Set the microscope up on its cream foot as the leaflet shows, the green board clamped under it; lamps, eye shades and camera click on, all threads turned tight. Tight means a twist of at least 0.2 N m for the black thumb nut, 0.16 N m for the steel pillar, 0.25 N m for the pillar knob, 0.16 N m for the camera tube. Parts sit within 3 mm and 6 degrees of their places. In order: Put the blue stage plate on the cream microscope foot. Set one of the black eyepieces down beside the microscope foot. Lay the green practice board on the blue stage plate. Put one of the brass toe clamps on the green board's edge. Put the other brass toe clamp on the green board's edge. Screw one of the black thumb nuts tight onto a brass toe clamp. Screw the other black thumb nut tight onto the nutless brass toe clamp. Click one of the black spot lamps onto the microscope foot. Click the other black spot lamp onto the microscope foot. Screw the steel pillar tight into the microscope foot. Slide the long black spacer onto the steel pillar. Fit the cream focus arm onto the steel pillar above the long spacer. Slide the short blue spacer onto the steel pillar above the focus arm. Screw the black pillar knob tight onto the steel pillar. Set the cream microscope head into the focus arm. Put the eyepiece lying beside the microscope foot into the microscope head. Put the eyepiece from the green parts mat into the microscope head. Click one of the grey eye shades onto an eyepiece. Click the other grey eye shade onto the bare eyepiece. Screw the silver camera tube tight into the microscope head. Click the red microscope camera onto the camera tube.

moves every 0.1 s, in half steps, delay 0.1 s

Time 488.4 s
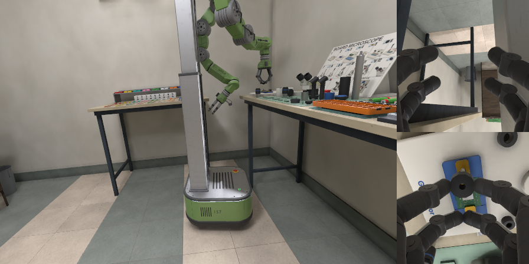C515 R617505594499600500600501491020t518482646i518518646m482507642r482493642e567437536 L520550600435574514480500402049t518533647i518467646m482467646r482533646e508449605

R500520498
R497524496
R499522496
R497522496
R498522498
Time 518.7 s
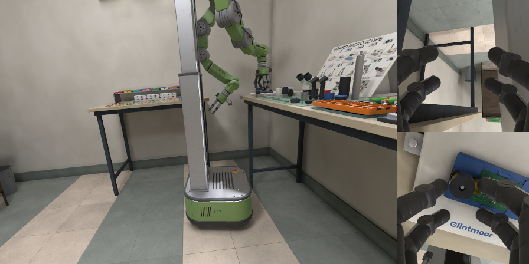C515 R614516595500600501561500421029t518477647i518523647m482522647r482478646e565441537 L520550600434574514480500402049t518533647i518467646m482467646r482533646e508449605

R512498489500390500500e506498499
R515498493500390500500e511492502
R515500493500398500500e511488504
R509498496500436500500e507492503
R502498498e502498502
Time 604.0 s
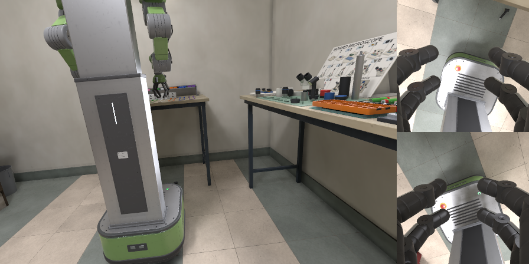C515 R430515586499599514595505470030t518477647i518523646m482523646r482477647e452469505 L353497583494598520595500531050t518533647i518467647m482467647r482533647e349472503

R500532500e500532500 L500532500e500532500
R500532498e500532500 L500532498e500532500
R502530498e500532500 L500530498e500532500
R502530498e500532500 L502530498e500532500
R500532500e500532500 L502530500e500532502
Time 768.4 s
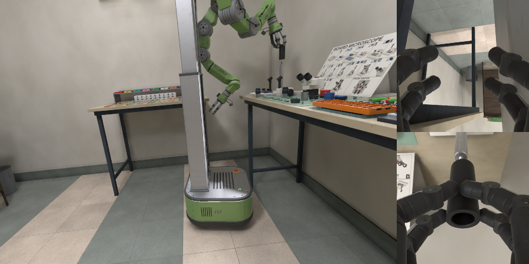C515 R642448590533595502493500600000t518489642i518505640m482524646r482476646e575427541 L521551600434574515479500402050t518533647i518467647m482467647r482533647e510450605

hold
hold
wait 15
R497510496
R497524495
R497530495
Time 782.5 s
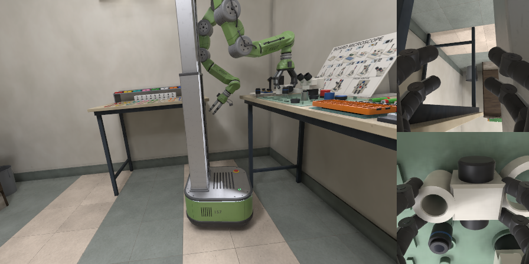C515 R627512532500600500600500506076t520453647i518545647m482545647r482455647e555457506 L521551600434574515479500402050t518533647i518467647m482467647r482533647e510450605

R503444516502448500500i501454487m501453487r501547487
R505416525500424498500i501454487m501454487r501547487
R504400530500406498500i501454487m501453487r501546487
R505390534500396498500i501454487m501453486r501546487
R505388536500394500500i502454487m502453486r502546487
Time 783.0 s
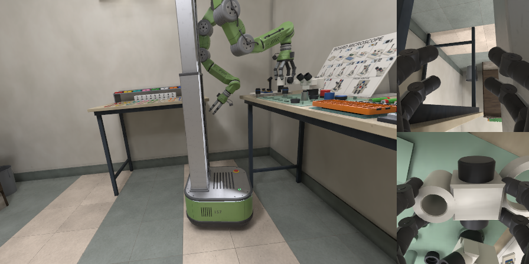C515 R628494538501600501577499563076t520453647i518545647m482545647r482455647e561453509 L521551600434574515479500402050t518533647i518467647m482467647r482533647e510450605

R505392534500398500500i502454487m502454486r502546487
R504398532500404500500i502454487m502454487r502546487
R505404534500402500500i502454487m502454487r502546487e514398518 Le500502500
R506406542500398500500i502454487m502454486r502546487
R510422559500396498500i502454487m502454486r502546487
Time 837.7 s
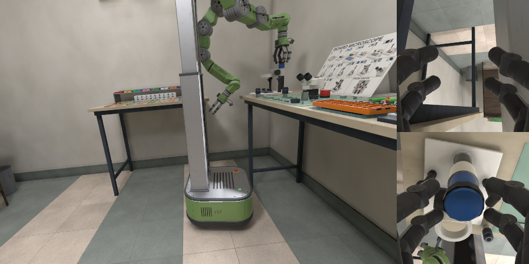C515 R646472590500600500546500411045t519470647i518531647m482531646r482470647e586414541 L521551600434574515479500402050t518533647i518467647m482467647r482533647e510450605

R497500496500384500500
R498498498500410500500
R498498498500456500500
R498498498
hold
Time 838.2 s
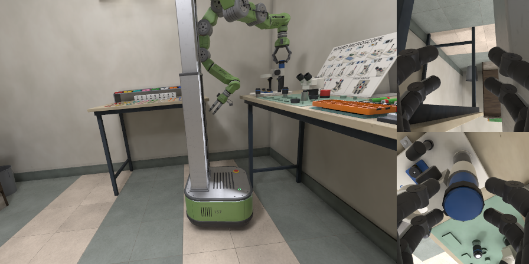C515 R646472590500600500589500455045t519470647i518531647m482531646r482470647e586411541 L521551600434574515479500402050t518533647i518467647m482467647r482533647e510450605

hold
Rt500506500i500494500m500495501r500506500
Rt500511500i500488500m500489501r500512500
Rt500512500i500487500m500488500r500513500
Rt500502499i500496499m500496499r500504499
Rt500505498i500492497m500492497r500508497
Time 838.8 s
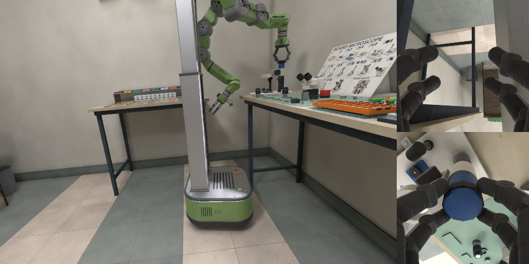C515 R646472590500600500589500454026t519480647i518521647m482522647r482479647e586411541 L521551600434574515479500402050t518533647i518467647m482467647r482533647e510450605

Rt500509497i500487495m500487496r500513495
Rt500511497i500485495m500486496r500515495
Rm500487496
R498496498502526500500r500514495
R498496498502572500500
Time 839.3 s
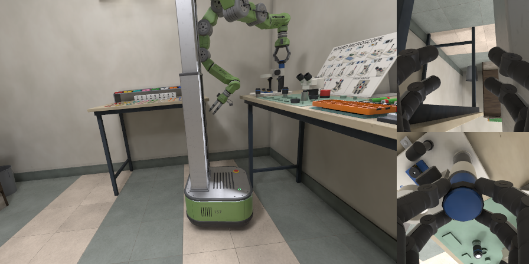C515 R646472590500600500588500452022t519481646i518519646m482520646r482481646e586411541 L521551600434574515479500402050t518533647i518467647m482467647r482533647e510450605

R498496498500604500500
R498496498500614500500
R498498498500618500500
R498498498500618500500
R498496498500618500500
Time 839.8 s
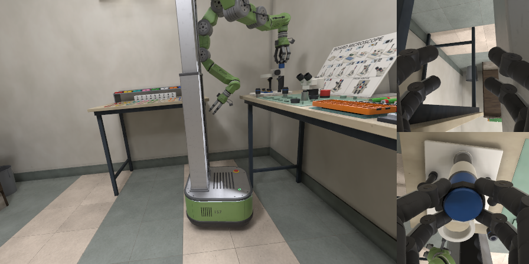C515 R646472590500600500499500400022t519481646i518519646m482520646r482481646e586416541 L521551600434574515479500402050t518533647i518467647m482467647r482533647e510450605

R498498498500618498500
R498498498500618498500
R498496498500616500500
R498496498500616500500
R498498498500616500500
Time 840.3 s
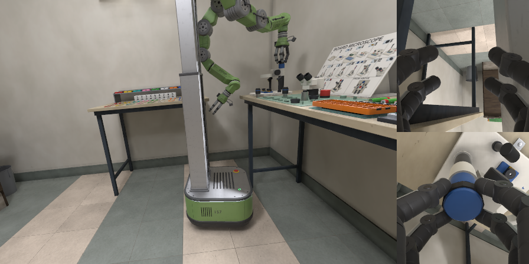C515 R646472589500600500416500445022t519481646i518520646m482520646r482481646e586419541 L521551600434574515479500402050t518533647i518467647m482467647r482533647e510450605

R498496498500618500500
R498496498500618500500
R498498498500616500500
R498498498500616500500
R498496498500618498500
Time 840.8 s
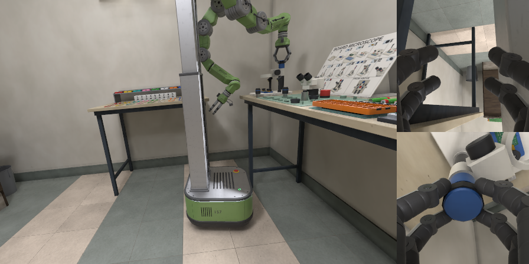C515 R646472589500600500413500549022t519481646i518520646m482520646r482481646e587421541 L521551600434574515479500402050t518533647i518467647m482467647r482533647e510450605

R498496498500618498500
R498498498502618500500
R498498498502618500500
R498496498500618500500
R498498498500618500500
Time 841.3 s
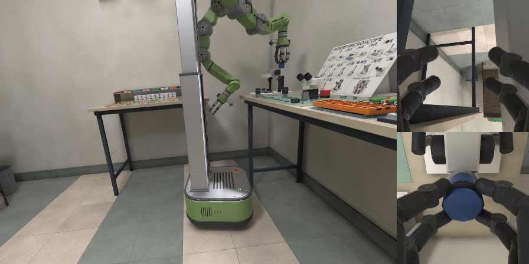C515 R646472589500600500514500599022t519481646i518519646m482520646r482481646e587424541 L521551600434574515479500402050t518533647i518467647m482467647r482533647e510450605

R498498498500616500500
R498496498500616500500
R498498498500616500500
R498498498502618500500
R498496498502592500500
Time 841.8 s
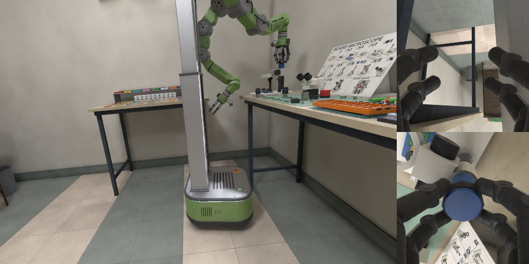C515 R646473589500600500590500544022t519481646i518519646m482520646r482481646e587424542 L521551600434574515479500402050t518533647i518467647m482467647r482533647e510450605

R498496498500546500500
hold
hold
hold
hold
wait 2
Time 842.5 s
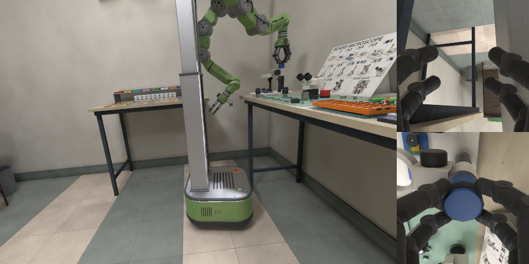C515 R646472590500600500599500514024t519480646i518520646m482520646r482480647e587424541 L521551600434574515479500402050t518533647i518467647m482467647r482533647e510450605

hold
Rt500504498i500493498m500494498r500507498
Rt500499500i500499500m500499500r500501500
Ri500501500m500501500r500499500
R498496498t500499500i500502500m500502500r500499500
Rt500498500i500502500m500502500r500498500
Rt500498500i500503500m500503500r500498500
Rt500491500i500508500m500509500r500491500
Ri500508500m500508500r500490499
Rt499494500m500505500r500493500
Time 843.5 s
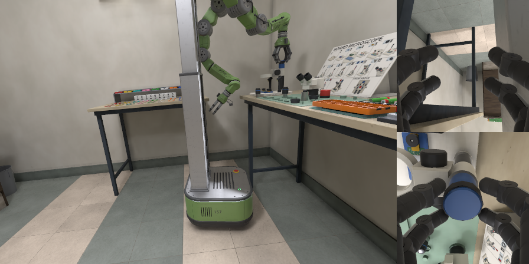C515 R646472590500600500599500514036t519474646i518526647m482527647r482473647e587424542 L521551600434574515479500402050t518533647i518467647m482467647r482533647e510450605

Rm500502500r500498500
R497498496500494500500
R497498496500482500500
R498498498500456500500
R498500498500418500500
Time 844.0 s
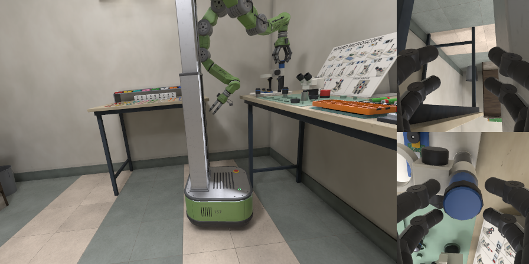C515 R646472589500600500597500524044t518470646i518530647m482530647r482469647e587424541 L521551600434574515479500402050t518533647i518467647m482467647r482533647e510450605

R498498498500392500500
R498498498502386500500
R498498498500384500500
R497498496500384498500
R498498498500384500500
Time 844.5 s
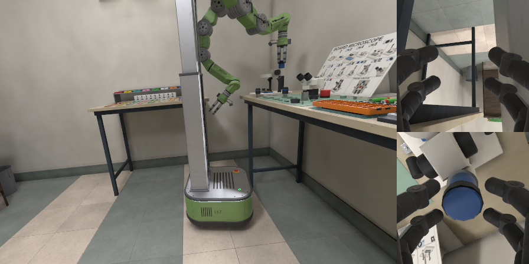C515 R646472590500600500532500595044t518470646i518530647m482530647r482469647e587423541 L521551600434574515479500402050t518533647i518467647m482467647r482533647e510450605

R497500496500384500500
R498498498500384500500
R498498498500384500500
R498498498500384500500
R498498498500384500500
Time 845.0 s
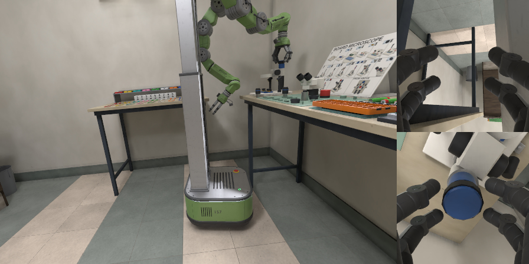C515 R646472590500600500432500573044t518470646i518530647m482530647r482469647e587422541 L521551600434574515479500402050t518533647i518467647m482467647r482533647e510450605

R498498498500384500500
R498498498500384500500
R497498496500384500500
R497498496500384500500
R498498498500408498500
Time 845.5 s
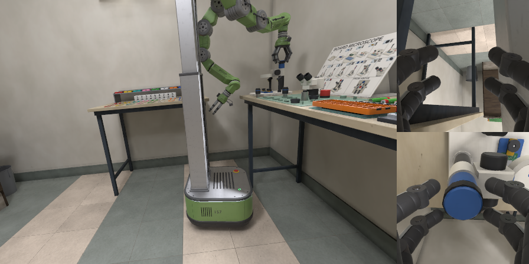C515 R646472589500600500407500464044t518470646i518530647m482530647r482469647e587419541 L521551600434574515479500402050t518533647i518467647m482467647r482533647e510450605

R498498498502456498500
hold
R497500496500500500500
R498498498
hold
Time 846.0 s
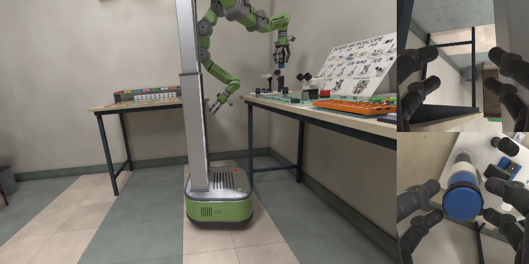C515 R646472589500600500416500446044t518470646i518530647m482530647r482469647e586419541 L521551600434574515479500402050t518533647i518467647m482467647r482533647e510450605

Rt500505500i500495500m500495500r500505500
hold
Rt500505500i500495500m500495500r500505500
Rt500505500i500495500m500495500r500505500
Rt500505500i500495500m500495500r500505500
Rt500505500i500495500m500495500r500505500
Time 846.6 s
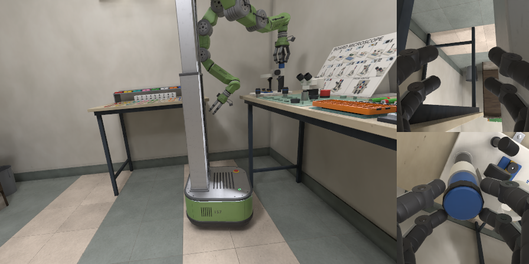C515 R646472590500600500416500447033t518476646i518525647m482525647r482475647e586419541 L521551600434574515479500402050t518533647i518467647m482467647r482533647e510450605

Rt500505500i500495500m500495500r500505500
Rt500499500i500499500m500498500r500505500
Rt500511496i500483494m500484494r500516494
Rt500523490i500467484m500468485r500531485
Rt500525489i500465482m500466483r500533483
Rt500523489i500468484m500469484r500531484
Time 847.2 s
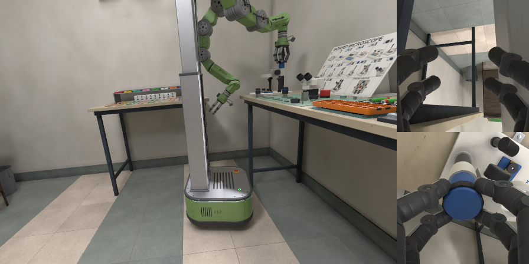C515 R646472589500600500416500447022t519481646i518519646m482519646r482481646e586419541 L521551600434574515479500402050t518533647i518467647m482467647r482533647e510450605

R498496498500524500500t499525487i500465481m500466481r500534481
R498496498500568500500t499527486i500461478m500462478r500538478
R498496498500598500500t499526487i500463479m500464480r500536480
R498496498502608500500t499521490i500469484m500470485r500530485
R498496498502610500500t499524488i500465481m500466482r500533482
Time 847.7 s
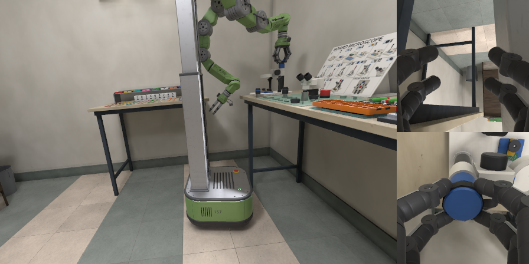C515 R646472590500600500400500506021t519482646i518519646m482518646r482482645e586421541 L521551600434574515479500402050t518533647i518467647m482467647r482533647e510450605

R498496498500610500500t499527486i500461477m500462478r500537478
R498496498500608500500t499528485i500460476m500461477r500539477
R498496498500608500500
R498496498500608500500
R498496498500610500500
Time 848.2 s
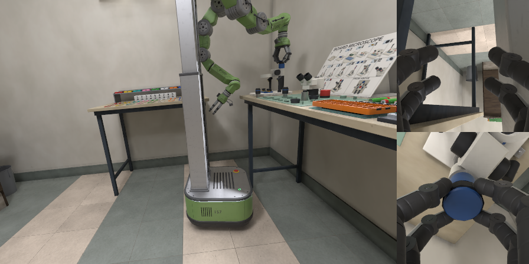C515 R646473590500600500443500582020t520483645i518519646m482518645r482482645e587422541 L521551600434574515479500402050t518533647i518467647m482467647r482533647e510450605

R498496498500610500500
R498496498500610498500
R498496498500586498500
R498496498500540500500
R498496498500510500500t498525487i501463479m501464480r501535480
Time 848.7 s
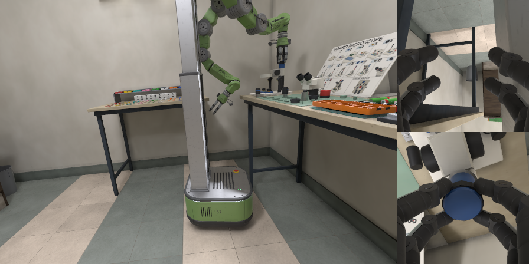C515 R646473589500600500528500596020t520482645i518519646m482518645r482482645e587423541 L521551600434574515479500402050t518533647i518467647m482467647r482533647e510450605

Rt498526487i501462478m501463479r501536479
Rt498528485i501460476m501461477r501538477
R498496498502506500500i501460476m501461477r501538477
R498496498500516500500i501460476m501461477r501538477
R498496498500516500500
R498496498500510500500
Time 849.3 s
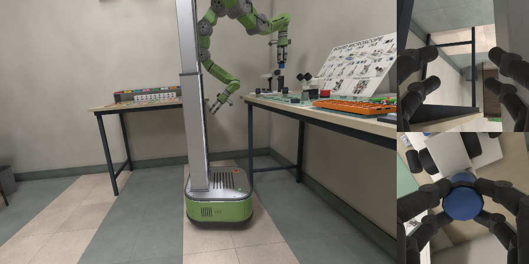C515 R646473589500600500533500594020t519482645i518519646m482518645r482482645e587423541 L521551600434574515479500402050t518533647i518467647m482467647r482533647e510450605

hold
hold
R498496498500510500500
R498496498500518500500
R498496498500514498500i501460476m501461476r501538477
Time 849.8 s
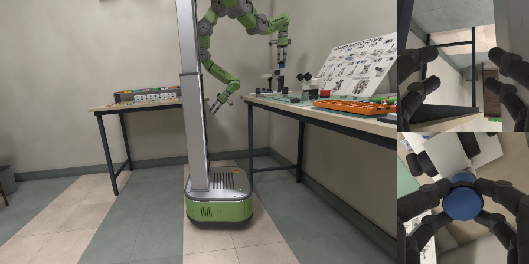C515 R646473589500600500539500592020t519482645i518519646m482518645r482482645e587423541 L521551600434574515479500402050t518533647i518467647m482467647r482533647e510450605

Ri501460476m501461476r501538477
Ri501460476m501461476r501538477
Ri501460476m501461476r501538477
R498496498500504500500i501460476m501461476r501538477
R498496498500508500500i501460476m501461476r501538477
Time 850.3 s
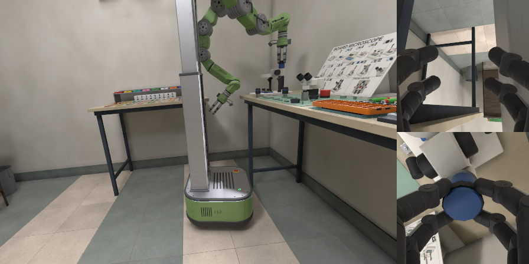C515 R646473589500600500544500590020t519482645i518519646m482518645r482482645e587424541 L521551600434574515479500402050t518533647i518467647m482467647r482533647e510450605

R498496498500512500500i501460476m501461476r502538477
R498496498500510500500i502460476m502461476r502538477
Ri502460476m502461476r502538477
Ri502460476m502461476r502538477
Ri502460476m502461476r502538477
Ri502460476m502461476r502538477
R498496498500508500500i502460476m502461476r502538477
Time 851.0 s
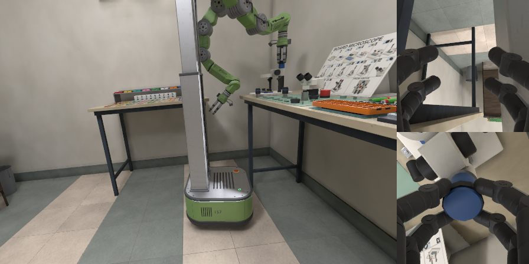C515 R646473589500600500549500587020t519482645i518519646m482518645r482482645e587424541 L521551600434574515479500402050t518533647i518467647m482467647r482533647e510450605

R498496498500512500500i502460476m502461476r502538477
R498496498500510500500i502460476m502461476r502538477
Ri502460476m502461476r502538477
Ri502460476m502461476r502538477
Ri502460476m502461476r502538477
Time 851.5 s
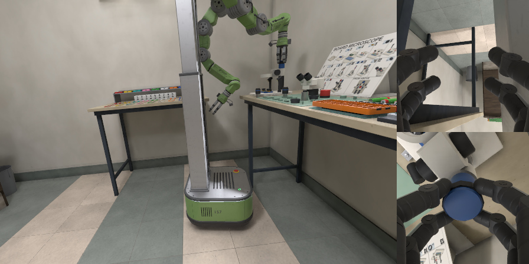C515 R646473589500600500553500585020t519482645i518519646m482518645r482482645e587424541 L521551600434574515479500402050t518533647i518467647m482467647r482533647e510450605

Ri502460476m502461476r502538477
R498496498500508498500i502460476m502461476r502538477
R498496498500514498500i502460476m502461476r502538477
Ri502460476m502461476r502538477
Ri502460476m502461476r502538477
Ri502460476m502461476r502538477
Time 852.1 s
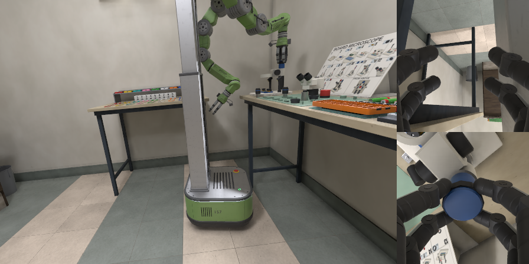C515 R646473589500600500558500582020t519482645i518519646m482518645r482482645e587424541 L521551600434574515479500402050t518533647i518467647m482467647r482533647e510450605

Ri502460476m502461476r502538477
R498496498500504500500i502460476m502461476r502538477
R498496498500508500500i502460476m502461476r502538477
R498496498500512500500i502460476m502461476r502538477
R498496498500510500500i502460476m502461476r502538477
Ri502460476m502461476r502538477
Rt498525487i502463479m502464479r503535480
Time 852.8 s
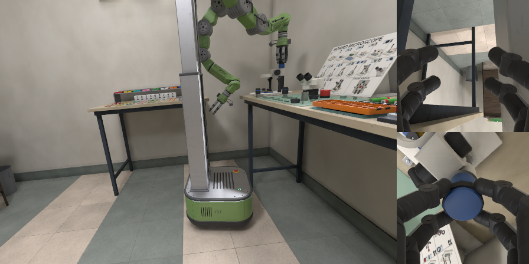C515 R646473589500600500562500578020t519482645i518519646m482518645r482482645e587424541 L521551600434574515479500402050t518533647i518467647m482467647r482533647e510450605

Rt498526486i502462478m502463478r503536479
R498496498500502500500t498528485i502460476m502461476r502538477
R498496498500514500500i502460476m503461476r503538477
R498496498500528498500i503460476m503461476r503538477
R498496498500536498500t498526487i503463479m503464479r503535480
R498496498500534500500t498520491i503471486m503472486r503527487
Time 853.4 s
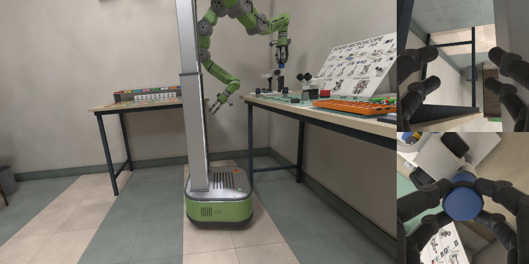C515 R646473589500600500573500569020t519482645i518519646m482518645r482482645e587424541 L521551600434574515479500402050t518533647i518467647m482467647r482533647e510450605

R498496498500520500500i503471486m503472486r503527487
Ri503471486m503472486r503527487
Rt499522490i503469484m503470484r503529485
Rt499525488i503465481m503466481r503533482
R498496498500504500500t499529485i503460476m503461476r503538477
R498496498502516500500i503460476m503461476r503538477
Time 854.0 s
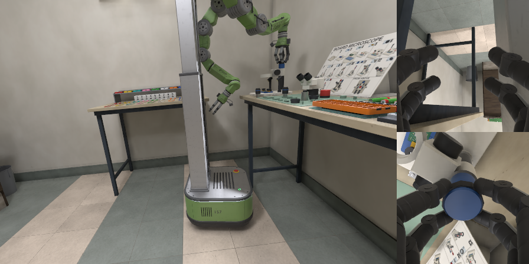C515 R646473589500600500580500559021t519482646i518519646m482518646r482482646e587424541 L521551600434574515479500402050t518533647i518467647m482467647r482533647e510450605

R498496498502528500500i503460476m503461476r503538477
R498496498500534500500i503461477m503461477r503538478
R498496498500534500500i503461477m503461477r503538478
R498496498500526498500i503461477m503461477r503537478
Ri503461477m503460476r503537478
